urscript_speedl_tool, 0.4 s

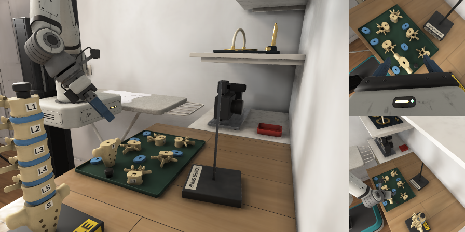R -193 175 613, 56 81 17, 46 -13 -88, 90. Camera 1163, 0 28 96, 100 -1 0

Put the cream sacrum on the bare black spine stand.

speedl(in_tool([-0.031, -0.015, 0.059, 0.81, 0.27, -0.74]), a=5)
rq_move(150)
